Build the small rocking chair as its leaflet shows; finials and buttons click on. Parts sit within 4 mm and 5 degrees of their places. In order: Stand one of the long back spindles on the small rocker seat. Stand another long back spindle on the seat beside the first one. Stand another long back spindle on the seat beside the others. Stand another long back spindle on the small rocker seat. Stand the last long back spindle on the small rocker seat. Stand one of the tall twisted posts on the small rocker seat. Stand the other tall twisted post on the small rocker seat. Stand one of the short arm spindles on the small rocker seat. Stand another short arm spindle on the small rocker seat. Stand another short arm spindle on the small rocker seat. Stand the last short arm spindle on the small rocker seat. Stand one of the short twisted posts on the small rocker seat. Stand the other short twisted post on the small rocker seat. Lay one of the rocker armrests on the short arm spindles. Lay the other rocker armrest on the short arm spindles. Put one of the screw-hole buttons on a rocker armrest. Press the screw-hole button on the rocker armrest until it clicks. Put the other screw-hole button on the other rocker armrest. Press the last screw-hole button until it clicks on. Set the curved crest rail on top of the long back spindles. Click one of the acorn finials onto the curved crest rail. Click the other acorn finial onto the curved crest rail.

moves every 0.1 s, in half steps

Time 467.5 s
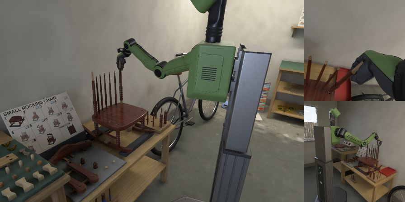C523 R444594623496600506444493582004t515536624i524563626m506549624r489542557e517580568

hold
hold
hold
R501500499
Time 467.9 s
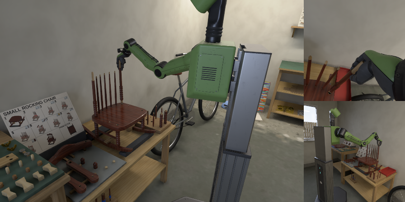C523 R444594623496600506444493582004t515536624i524563626m506548624r489542557e517580568

R503502497
R503504497
R503502497500502500500
R504502499
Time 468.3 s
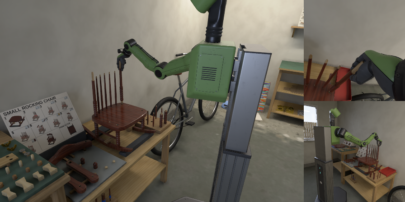C523 R444595623496600506444493583004t515536624i524563626m506548624r489542557e518581568

hold
R501500499t504507499
hold
hold
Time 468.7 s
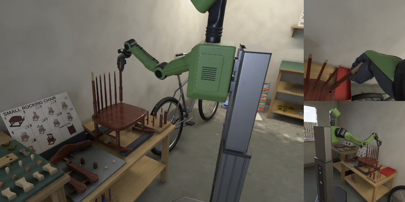C523 R445595623496600506444493583005t516536625i524563626m506548624r489542557e518582568

hold
hold
hold
Rt501507498
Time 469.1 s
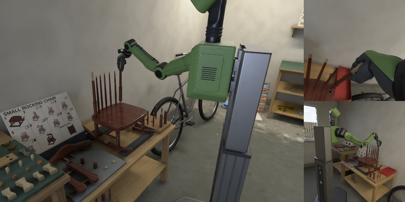C523 R445595623496600506444493583005t517536625i524563626m506548624r489542557e518582568

hold
hold
R503500497
R507500496500502500500
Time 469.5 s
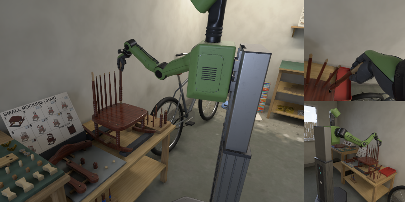C523 R445595622496600506444493583004t516536625i524563626m506548624r489542557e518582568

R510500496
R509498497500502500500
R509498497500502500500
R507498496500502500500
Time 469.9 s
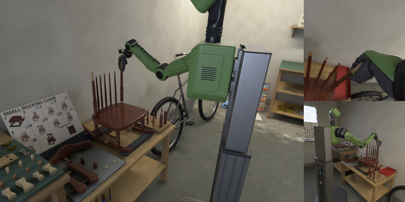C523 R447595622496600506446493584004t516536625i524563626m506548624r489542557e520583568

R504500496
R501500499
hold
hold
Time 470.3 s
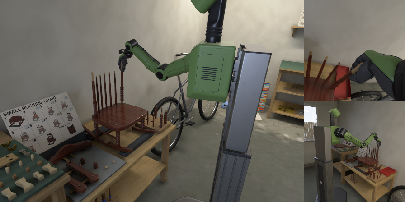C523 R447595622496600506446493584004t516536625i524563626m506548624r489542557e520584568

hold
hold
hold
R500500500
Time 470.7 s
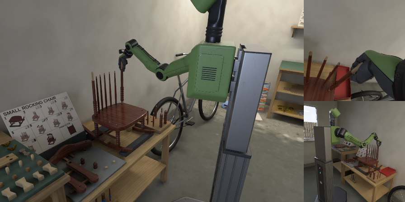C523 R447595622496600506446493584004t516536625i524563626m506548624r489542557e520584568

R499504501
R499508501
R500512500
hold
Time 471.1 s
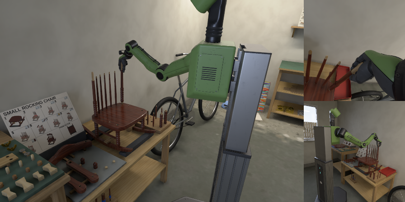C523 R447597622496600506446493584004t516536625i524563626m506548624r489542557e520584568

hold
hold
R494514503497498497500
R487526507496496496500
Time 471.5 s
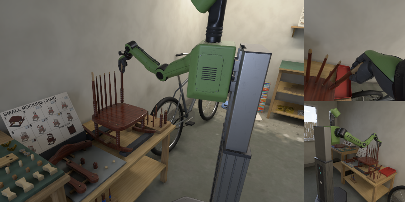C523 R446599622498600505445495584004t516536625i524563626m506548624r489542557e520584568

R486526508496496496500
R491516505
R496506501
hold
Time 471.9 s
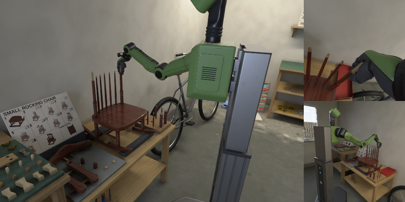C523 R445602623499600504444496583004t516536625i524563626m506548624r489542557e518583567

hold
hold
Rt502505498i499494498
Rt501502500i500498500
Rt500499500i500501500m500501500
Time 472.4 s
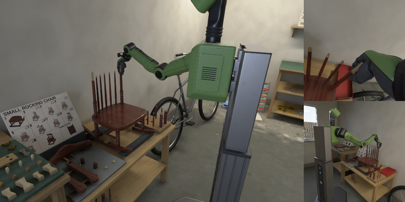C523 R445602623499600504444496583005t516536625i525563626m506548624r489542557e518583567

Rt500498500i500502500m500503500
Rt500497500i500503500m500504500
Rt500496500i500504500m500505500
Rt500489500i500511500m500517501r500499504
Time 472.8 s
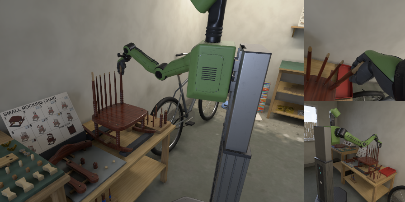C523 R445602623499600504444496583014t516532625i525567626m506553624r489542557e518583567

Rt500485499i499515499m500520501r500499505
Ri499510499m500519501r501499505
Ri499502500r501499505
Ri500497500
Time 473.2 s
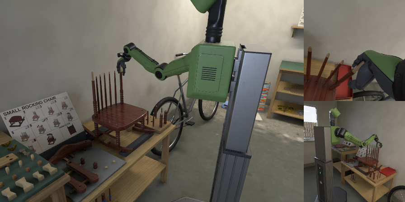C523 R445602623499600504444496583043t515519624i524579625m506574625r490541563e518583567

Rr500499503
hold
hold
hold
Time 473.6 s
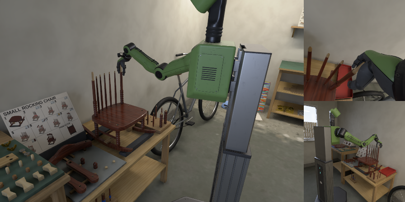C523 R445602623499600504444496583043t515518624i524576625m506575625r490540566e518583567

hold
R500494500
R500470500501498499500
R501440501t500504500i500496500m500496500
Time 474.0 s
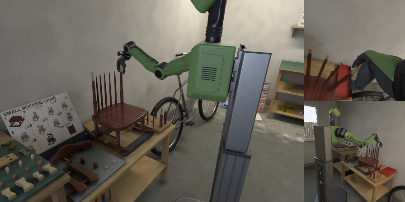C523 R445598623499600504443496582043t515518624i524576625m506575625r490540566e518582568

R501414501500496500500t500505500
R507410502500498500500i500496500m500496500
R530438505505506506500t499504500i500496500m500496500
R553480510511516509500
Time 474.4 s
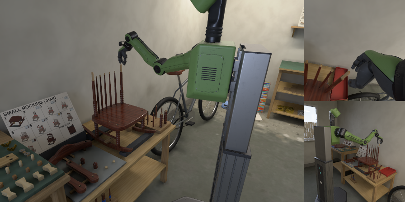C523 R449583624497600507446492584032t515523624i524570625m506570625r490540566e516575570

R565534508511520509500t500503500i500499500m500499500
R565574505510520507500t500501500i500499500
R557594499506516503500t500502500i500499500m500498500
R551598496503514500500t500499500i500501500m500501500
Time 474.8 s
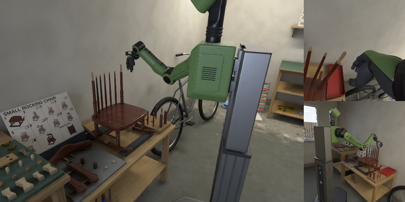C523 R460596625494599514457485589029t515525624i524569625m506569625r490540566e532591572

R550600495501512499500t500504500i500499500m500498500
R550602492499510496500t500499500i500500501m500501500
R550598492499508496500i500499500
R548600490497508497500t500498500
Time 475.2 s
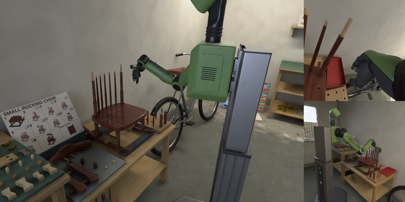C523 R471617624497599515463485592029t515525624i524569626m506569625r490540566e547601571

R547600489497508497500
R549598488496506496500
R549598488496504498500
R550598486496504498500
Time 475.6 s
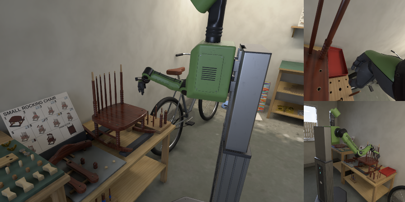C523 R483641621499599511468489594029t515525624i524568625m506569625r490540566e559608568

R550600486494502500500
R547600486
R541602489496496501500
R534602490496492501500
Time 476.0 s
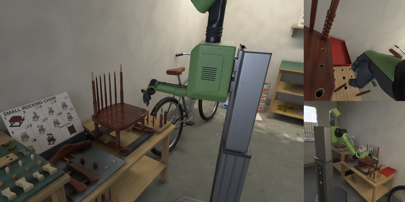C523 R493663619499600508466492594029t515525624i524568625m506569625r490540566e570612564

R523598492497488503500
R512590495499484501500
R504580499500482500500
R500576500500482500500
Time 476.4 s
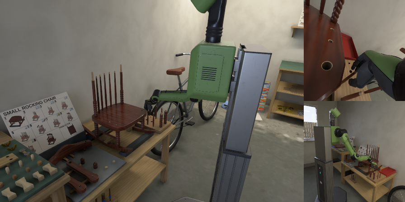C523 R495682618497600506455493589029t515525624i524568625m506569625r490540566e571615559

R500568500501486501500
R500556500501488501500
R501530501
R500508500
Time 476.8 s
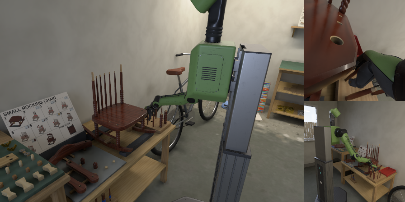C523 R495692618496600506449493586029t515525624i524568625m506569625r490540566e567617557

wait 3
Rt500504500i500497500m500496500
Ri500496500
Rt500504500i500496500m500495500
Rt500504500i500496500m500495500
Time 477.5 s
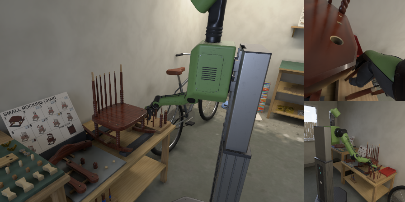C523 R495692618496600506449493586023t515528624i524565625m506566625r490540566e567617557

Ri500496500m500495500
Rt500503500i500496500m500495500
Rt500503500i500496500m500495500
Rt500504500i500496500m500495500
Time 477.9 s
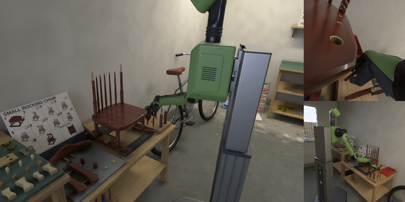C523 R495692618496600506449493586012t515532624i524560625m506559625r490540566e567617557

Rt500504500i500495500m500495500
Rt500504500i500495500m500495500
Rt500504500i500495500m500495500
Rt500502499i499499499m500499499
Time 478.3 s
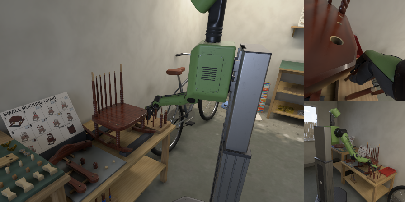C523 R495692618496600506449493586005t515535625i524555626m506554626r490540566e567617557

Rt500507497i499498498m500498498r500501498
Rt501508497r500500497
R500496500t501508498i499496499m500497499r500500497
R500474500500506500500r500500497
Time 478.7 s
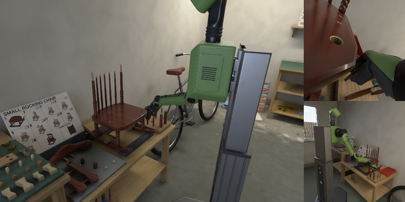C523 R495692618496600506449493586004t515536624i524556625m507554625r490540563e567617557

R499450499500510500500r500500497
R496430498500514500500r500500497
R494420500501516499500
R485410498501516499500m499497498r500501497
